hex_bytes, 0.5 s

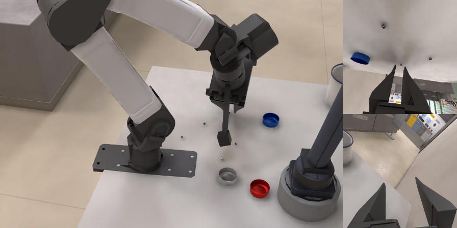R 573 493 712, -2 38 93, 65 -70 30, 75. L 114 593 721, 19 79 58, -95 0 32, 20. Camera 611, -1 64 77, 100 2 0

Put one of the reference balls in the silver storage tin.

80080080080080080000081F802837800800800BA1
